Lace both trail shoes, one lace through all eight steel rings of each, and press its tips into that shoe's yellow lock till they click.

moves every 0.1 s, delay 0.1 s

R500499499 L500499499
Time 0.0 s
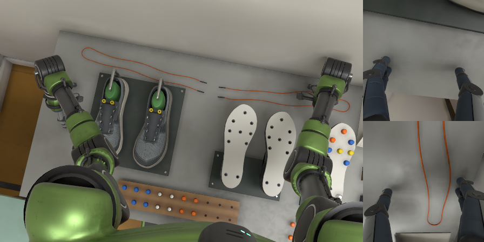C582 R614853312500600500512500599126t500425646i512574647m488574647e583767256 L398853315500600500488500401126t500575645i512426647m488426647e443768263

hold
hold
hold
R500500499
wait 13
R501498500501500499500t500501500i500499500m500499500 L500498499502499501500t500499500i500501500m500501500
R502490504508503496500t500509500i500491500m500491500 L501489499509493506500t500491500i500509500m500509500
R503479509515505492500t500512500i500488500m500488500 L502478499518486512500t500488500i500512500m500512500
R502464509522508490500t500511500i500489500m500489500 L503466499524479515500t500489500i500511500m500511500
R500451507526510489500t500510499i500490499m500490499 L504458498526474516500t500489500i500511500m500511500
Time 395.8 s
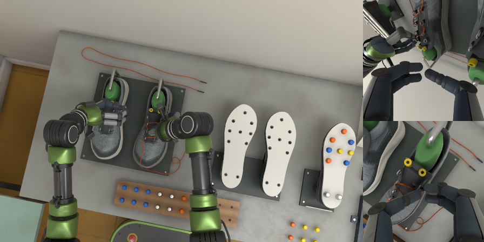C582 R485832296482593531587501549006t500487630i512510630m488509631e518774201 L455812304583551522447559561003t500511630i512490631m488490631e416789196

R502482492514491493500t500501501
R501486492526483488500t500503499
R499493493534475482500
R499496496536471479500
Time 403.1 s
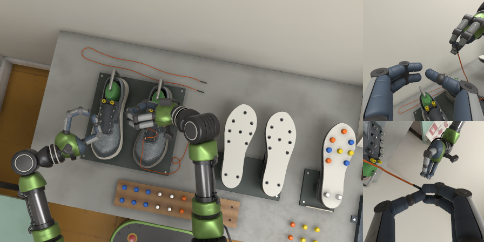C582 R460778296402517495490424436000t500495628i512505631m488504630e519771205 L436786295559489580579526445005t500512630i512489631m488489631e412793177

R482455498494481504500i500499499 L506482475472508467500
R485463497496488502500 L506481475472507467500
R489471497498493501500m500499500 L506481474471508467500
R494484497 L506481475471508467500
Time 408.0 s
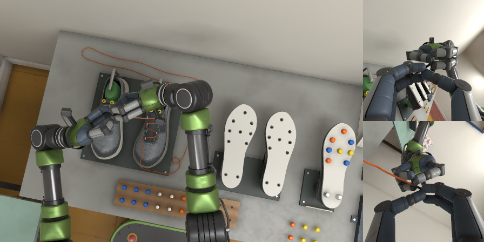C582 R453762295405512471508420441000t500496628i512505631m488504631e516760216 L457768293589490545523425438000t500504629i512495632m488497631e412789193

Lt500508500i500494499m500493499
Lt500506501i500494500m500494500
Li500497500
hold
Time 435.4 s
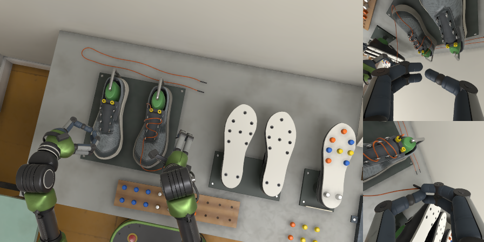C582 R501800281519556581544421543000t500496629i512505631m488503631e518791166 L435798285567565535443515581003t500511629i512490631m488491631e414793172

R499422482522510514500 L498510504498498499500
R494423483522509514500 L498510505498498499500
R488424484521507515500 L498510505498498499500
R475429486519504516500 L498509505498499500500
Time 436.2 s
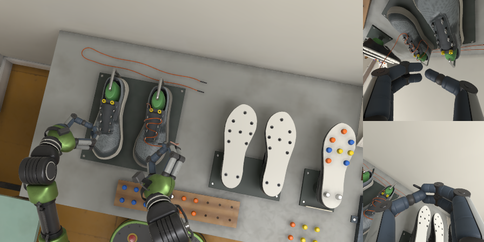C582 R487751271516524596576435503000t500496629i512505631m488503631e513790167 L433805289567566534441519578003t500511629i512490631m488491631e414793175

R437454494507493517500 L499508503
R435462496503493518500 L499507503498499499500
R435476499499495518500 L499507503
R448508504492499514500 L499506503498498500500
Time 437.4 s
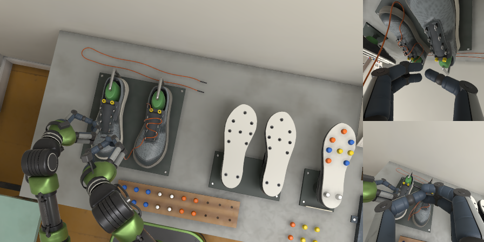C582 R452777277514558580594467508000t500496629i512505631m488503631e502786175 L431812293567566534438525574003t500511629i512490631m488491631e414793178

hold
R501506499
R501500498499500500500
hold
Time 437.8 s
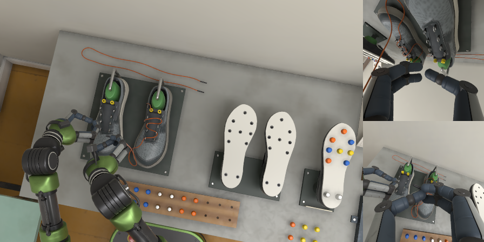C582 R452786278517565574594468507000t500496629i512505631m488503631e502786175 L431813293567566534438525574003t500511629i512490631m488491631e413793178

hold
hold
hold
hold
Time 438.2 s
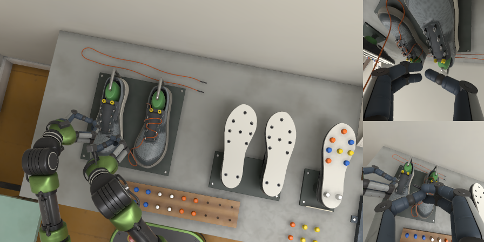C582 R452786278517565574594467507000t500496629i512505631m488503631e502786176 L431813293567566534437525574003t500511629i512490631m488491631e413793178

R502522499494503500500 L500501500499500500500
R502544499488506500500 L500502501
R503561498484508499500 L499503502499499500500
R504563497483509499500 L500503502
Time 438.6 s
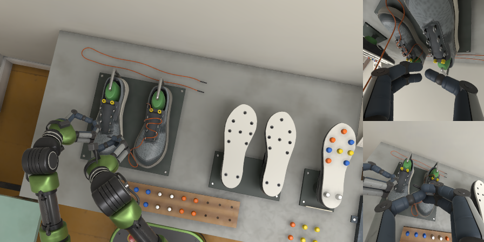C582 R452795278520571567594468506000t500496629i512505631m488503631e502785176 L431814294567566533438526574003t500511629i512490631m488491631e413793179

R509559495485509499500 L500503501
R515553493487509500500 L500503501499499499500
R527541491490509500500 L500503501
R537531490494508500500 L500503501
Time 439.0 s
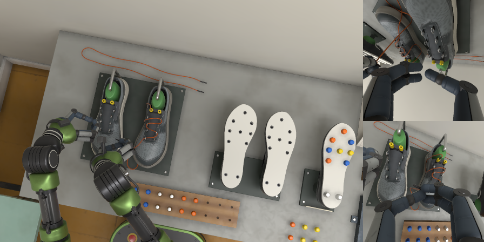C582 R456816276528581551594467502000t500496629i512505631m488503631e503785177 L431815295567566534437527572003t500511629i512490631m488491631e413793179

R542522490496506499500 L500503501
R543518491497503499500 L501503501499500500500
R540516494496497497500 L505503499
R538516499495491496500 L510504498
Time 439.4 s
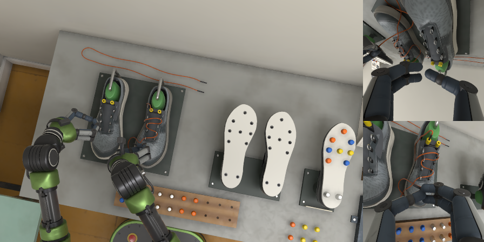C582 R470824274531584545594466498000t500496629i512505631m488503631e509788172 L431816295567566533437528572003t500511629i512490631m488491631e413792180

R534517502493484494500 L515505496500501499500
R530517506492480494500 L519505495
R525517507492478494500 L522505495501502499500
R521517508493480495500 L525506495501502499500
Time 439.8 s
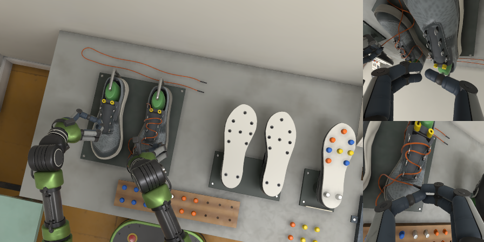C582 R481830275529585544590460518000t500496629i512505631m488503631e512788174 L436818295568566532438529572003t500511629i512490631m488491631e414793179

R515517508495485496500 L525507494501502499500
R510517508496490497500 L524507494500502498500
R505515508 L522506494500502498500
R502513507 L520505495
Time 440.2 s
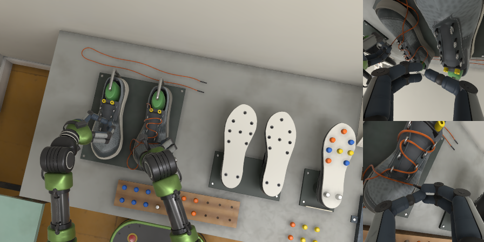C582 R486837278525587543583458536000t500496629i512505631m488503631e512787178 L444821293570564531440529574003t500511629i512490631m488491631e415793177

L517505496501501499500
L514504496
L509502497500501499500
L505500498
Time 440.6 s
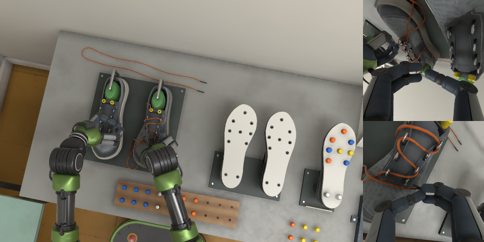C582 R486839280525587543583458537000t500496629i512505631m488503631e512786180 L450823292571563531441530575003t500511629i512490631m488491631e415793176

L502499499500501500500
hold
hold
hold
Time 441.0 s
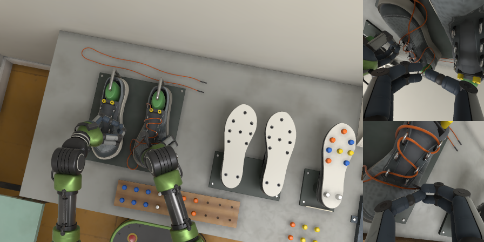C582 R486839280525587543583458536000t500496629i512505631m488503631e512786180 L451823292571563530442530576003t500511629i512490631m488491631e416793176

hold
hold
hold
R501499500
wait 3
R499499498496503500500
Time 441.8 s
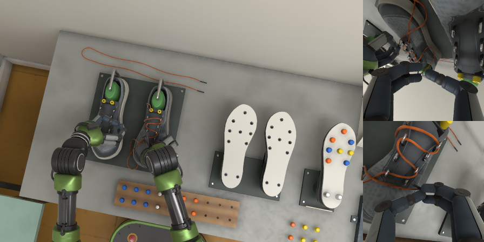C582 R486839280525587543583458536000t500496629i512505631m488503631e512786180 L450823292571563530442530576003t500511629i512490631m488491631e416793176

R497498497492507500500
R494498498492506501500
R492499499
R492500500
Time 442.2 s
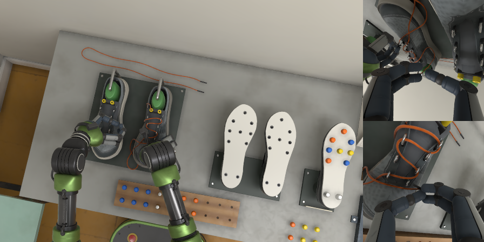C582 R484839279527590534585461534000t500496629i512505631m488503631e511784184 L450823292571563530442530576003t500511629i512490631m488491631e416793176

R493499500
R495499500
hold
hold
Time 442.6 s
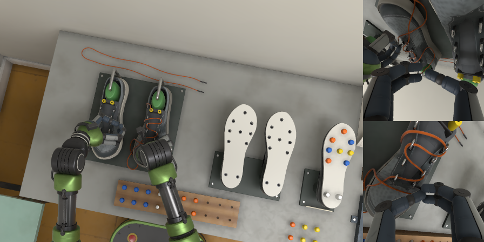C582 R482839280527590534585461535000t500496629i512505631m488503631e510783185 L450823292571563530442530576003t500511629i512490631m488491631e416793176

hold
R499500500501498501500
R498500500502495502500
R497500501504493503500
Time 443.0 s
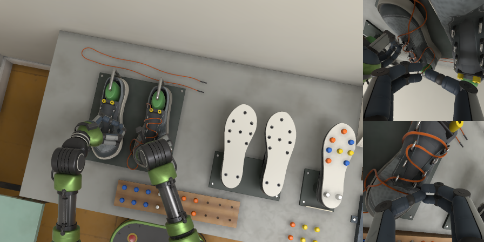C582 R482839280526590535585462536000t500496629i512505631m488503631e510784184 L450823292571563530442530576003t500511629i512490631m488491631e416793176

R496500501504492504500
R496500501504491505500
R496499500503492505500
R497499499503494503500
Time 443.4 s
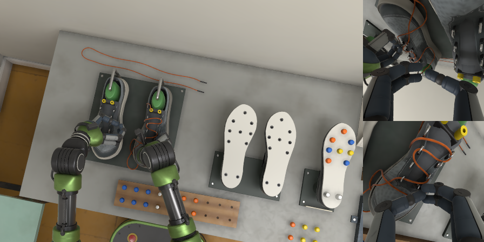C582 R480839281517589541583464543000t500496629i512505631m488503631e511785183 L450823292571563530442530576003t500511629i512490631m488491631e416793176

R498499499
Rt500500499i500498498m500500499
Rt500497500i500502499m500503500
Rt500494501i500504499m500506500
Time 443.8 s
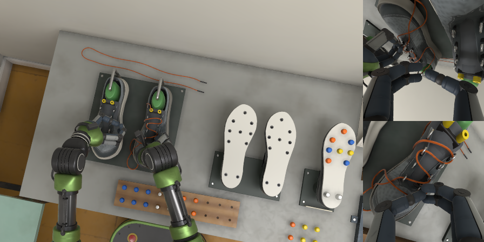C582 R480839281515589543582465544000t500495628i512505631m488504630e512785182 L451823292571563530442530576003t500511629i512490631m488491631e416793176

Rt500494501i500505499
Rt500494502
Rt500494502i500502500
Rt500495502
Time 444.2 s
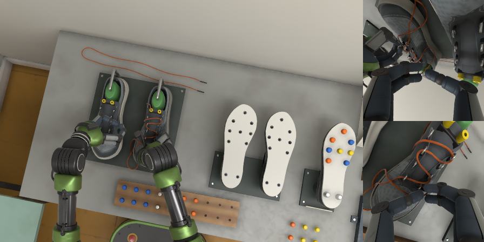C582 R480839281515589543582465544001t500491628i512510630m488509631e512785182 L451823292571563530442530576003t500511629i512490631m488491631e416793176

Rt500495502
R500500500
hold
R500496497t500499501
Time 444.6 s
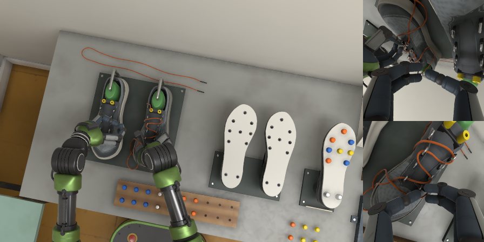C582 R479839281515589543582465545006t500487630i512510630m488509631e511785182 L450823292571563530442530576003t500511629i512490631m488491631e416793176

R499492496t500500501
R499489494t500501500
R499488494t500503499
R499491495
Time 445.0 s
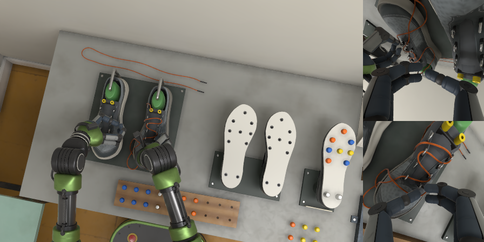C582 R479837279515589543582465544005t500487630i512510630m488509631e512786181 L450823292571563530442530576003t500511629i512490631m488491631e415793176

hold
hold
hold
hold
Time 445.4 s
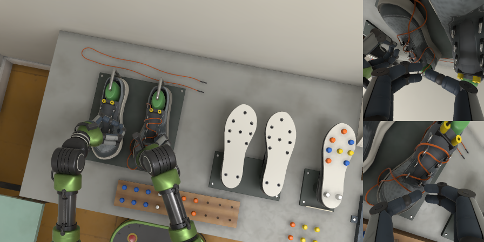C582 R479835279515589543582465544004t500489630i512510630m488509631e512786180 L450823292571563530442530576003t500511629i512490631m488491631e415793176

hold
hold
R504503499501500506500
R507508499502499511500
